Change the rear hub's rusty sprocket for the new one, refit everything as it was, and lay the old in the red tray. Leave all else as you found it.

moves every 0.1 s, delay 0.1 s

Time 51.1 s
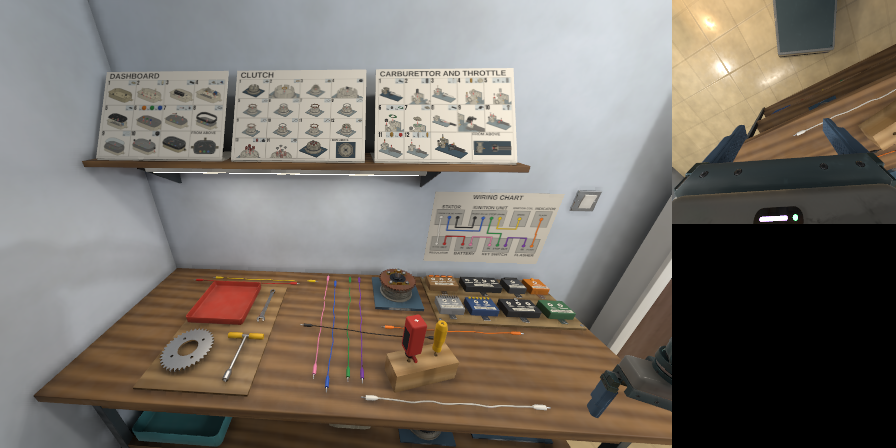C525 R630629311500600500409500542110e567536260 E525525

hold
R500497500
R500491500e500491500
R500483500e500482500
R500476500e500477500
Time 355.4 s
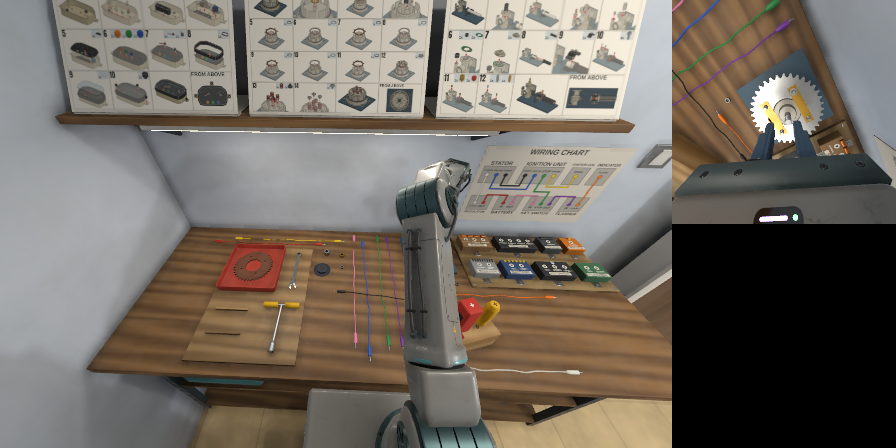C542 R589657418500600500547500588026e543576345 E502541

R524521461499461500500
R522526463499460500500
R520531466499460500500
R519533468500460500500
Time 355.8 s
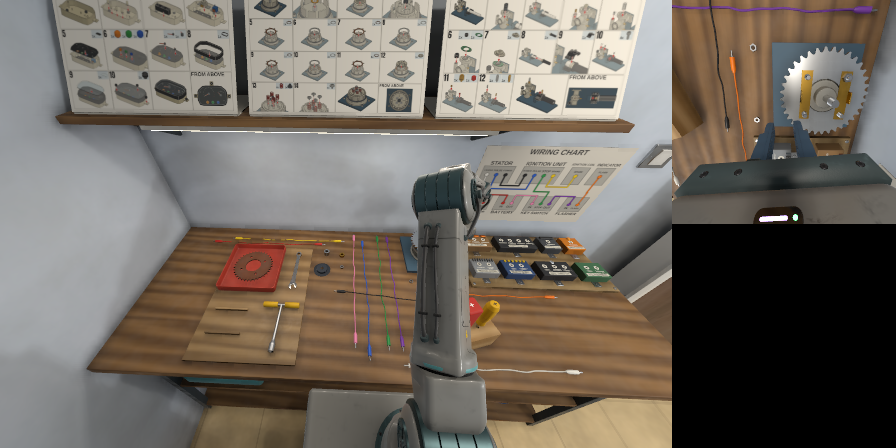C542 R601665400500600500486500599026e549568340 E502541

R518536471500463500500
R515538475500466500500
R511537481500471500500
R508532487500476500500
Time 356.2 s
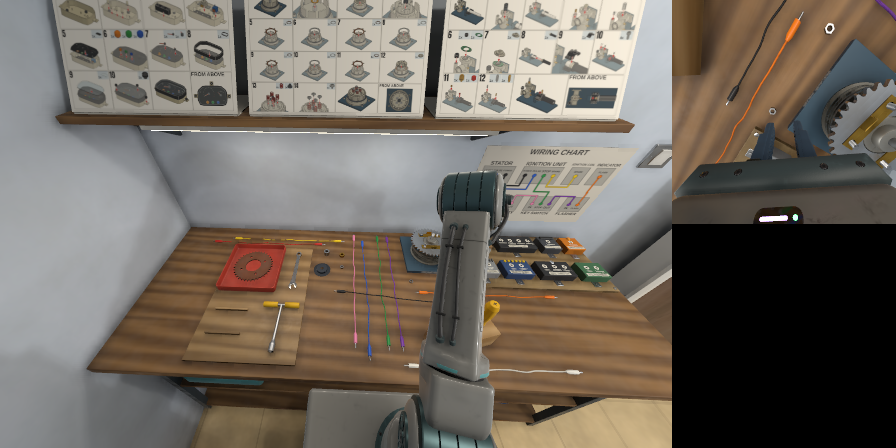C542 R608680388500600500436500577026e560568338 E502541

R504524493500483500500
R501516497500489500500
R500508499500494500500
hold
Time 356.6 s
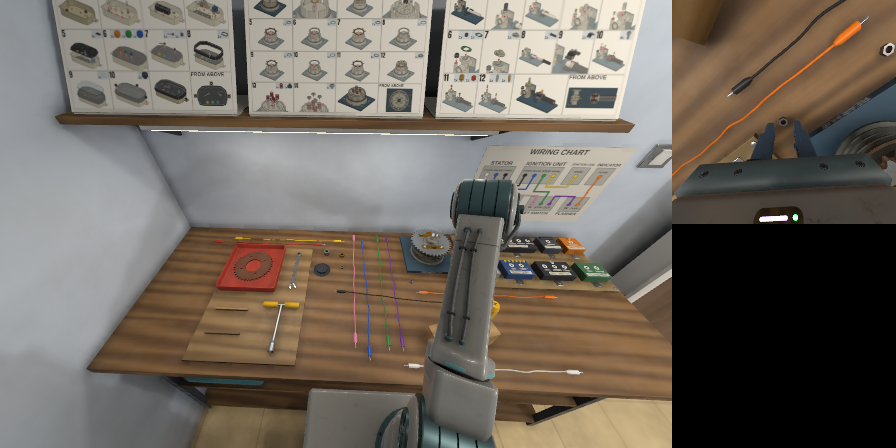C542 R610691384500600500418500557026e566571338 E502541

hold
hold
R500504500
R500508500500501500500
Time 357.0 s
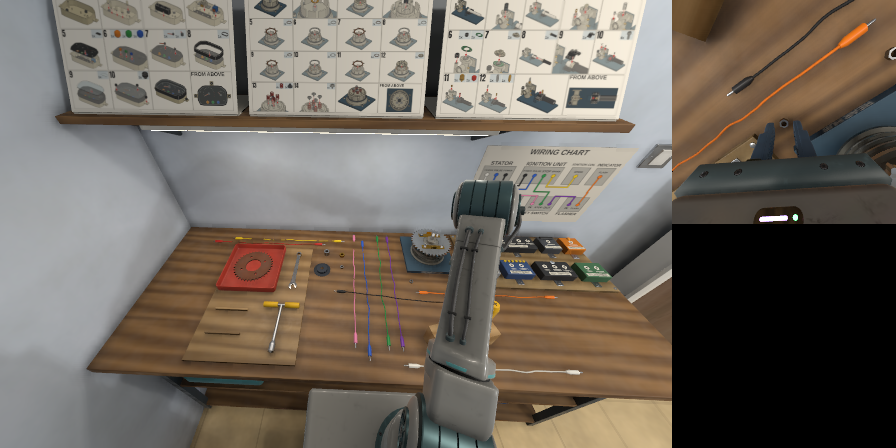C542 R611692384500600500417500556026e567572338 E502541

R500510500
R499509500
hold
R500501499500500500474
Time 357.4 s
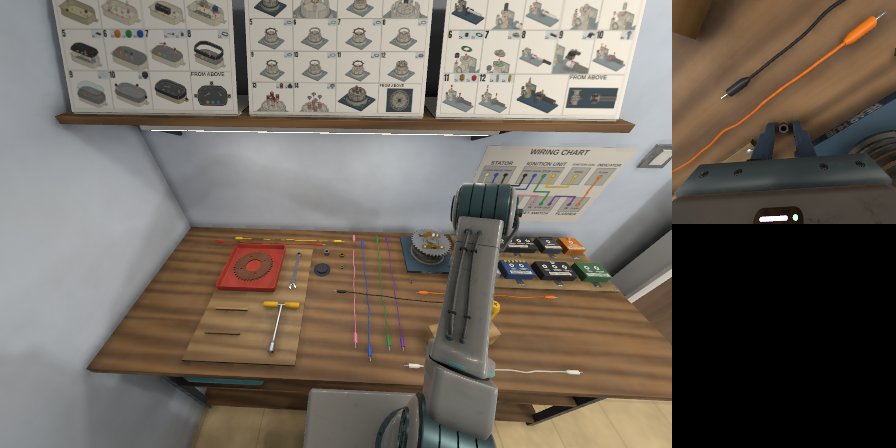C542 R610695384500600500417500556026e567574339 E502541

hold
R500500500
hold
R500499500500499500500
R500493500500495500500
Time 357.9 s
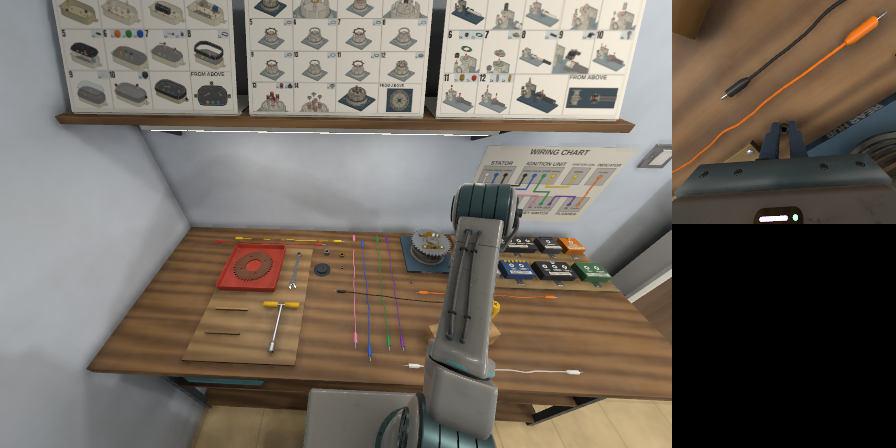C542 R610696384500600500417500556012e567574339 E502541

R500485500500488500500
R499476503500474500500e498486491
R498470506500461500500
R495467511500454500500
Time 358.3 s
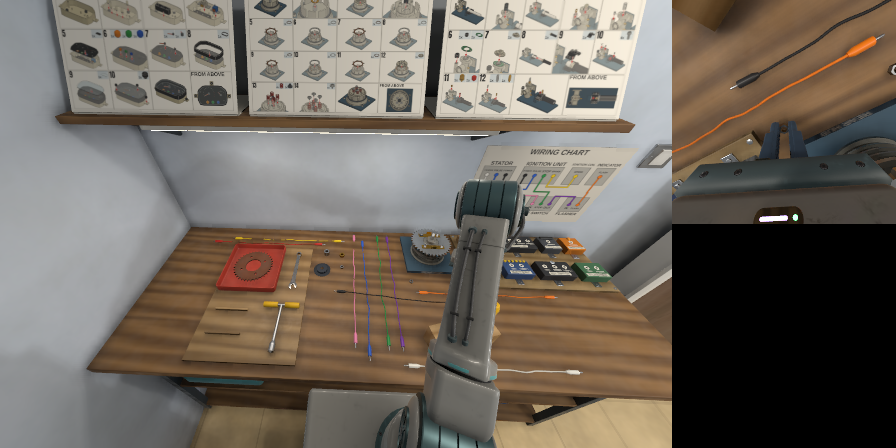C542 R610690384500600500408500538012e567570337 E502541

R494467514499452500500
R492469518499450500500
R491471522500449500500
R490474525500448500500
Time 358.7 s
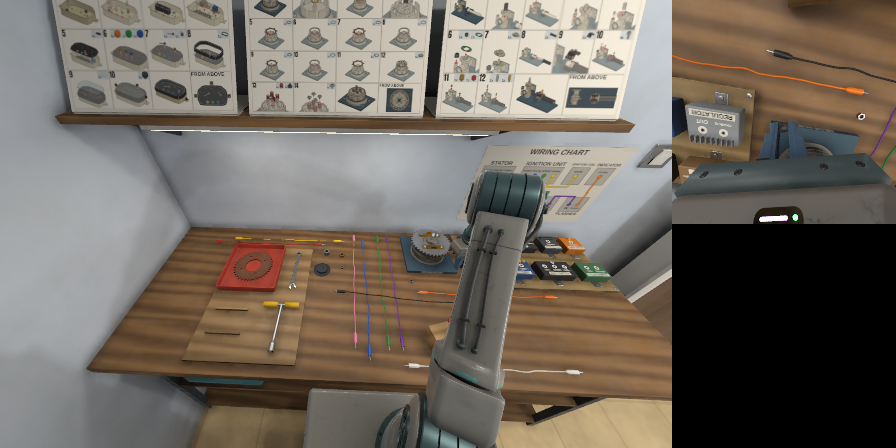C542 R608676390500600500405500469012e569564332 E502541

R489478527500448500500
R488484530500448501500
R488490530500449501500
R489499527500450500500
